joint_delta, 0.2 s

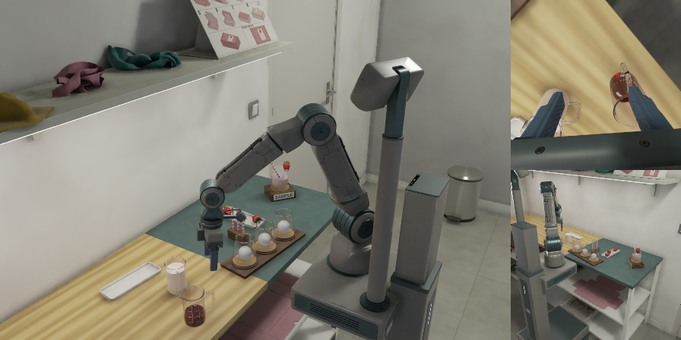R joints -60 19 -16 111 8 47 -11, 383 337 174, 5 6 -100, -77 64 0, 74. Torso joints 529. Base. Camera -399 1248 1015, 51 -76 -42, -84 -55 -2

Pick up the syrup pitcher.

R491542532431500520478500
